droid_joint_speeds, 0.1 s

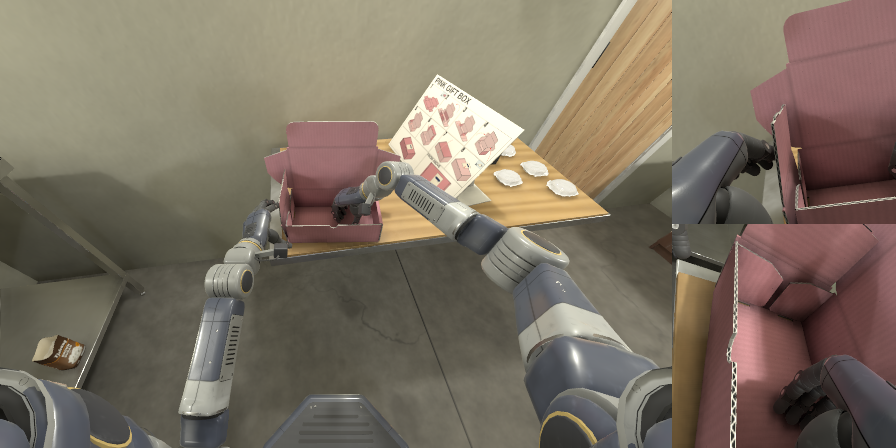R joints 17 68 -76 51 85 -54 -37, 627 -32 790, 1 0 -100, 49 87 0, 33, tips 15 21 125, 21 70 126, 4 68 125, -13 67 122, -27 69 109. L joints 56 0 -58 107 9 -33 20, 555 144 854, 59 -37 -72, -80 -29 -52, 96, tips 16 12 123, 21 -107 124, 4 -107 125, -13 -107 121, -28 -104 102. Torso joints 508. Base. Head 0 49. Camera 108 0 1366, 66 0 -75, 0 -100 0

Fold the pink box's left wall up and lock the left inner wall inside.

[0.01, 0.01, 0.00, 0.02, 0.00, -0.01, 0.01, 0.68, 0.000, 0.000, 0.000, 0.000, 0.000, 0.000, 0.000, 0.000, 0.000, 0.000, 0.000, 0.000, 0.000, 0.000, 0.000, -0.47, 0.68, 0.02, -0.36, -0.44, 0.03, 1.06, 0.00, 0.000, 0.000, 0.000, 0.000, 0.000, 0.000, 0.000, 0.000, 0.000, 0.000, 0.000, 0.000, 0.000, 0.000, 0.000, -0.005, 0.000, 0.000, 0.00, 0.00, 0.00]
